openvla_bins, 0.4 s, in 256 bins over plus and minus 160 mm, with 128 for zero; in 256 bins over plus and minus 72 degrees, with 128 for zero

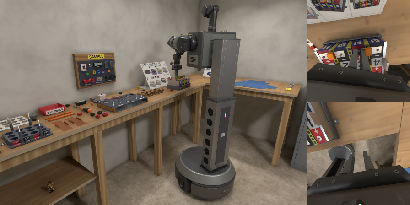R 517 -369 2112, 0 95 30, 64 -23 73, 27. L 257 -301 2097, 0 95 30, 88 -15 46, 9. Base. Camera 1321, 0 -95 -30

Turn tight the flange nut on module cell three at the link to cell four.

128 128 128 128 128 128 62 127 128 128 128 209 153 0 128 128 128
